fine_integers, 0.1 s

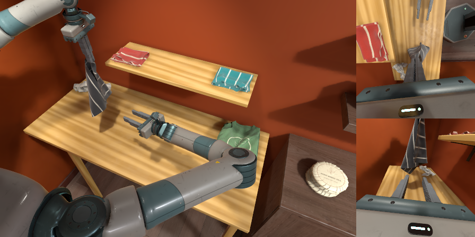R 625 -101 213, 40 89 -21, 91 -41 -1, 45. L 698 70 456, 7 -1 -100, -99 12 -7, 2. Base. Camera -31 -462 983, 66 13 -74, 21 -98 2
62536,-10072,21266,-17001,-10876,-13721,4536,69849,6977,45604,-20509,23219,-864,198,0,0,0

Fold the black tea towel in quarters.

62539,-10067,21268,-17000,-10878,-13722,4536,69848,6975,45611,-20499,23229,-861,0,3,-7,-4
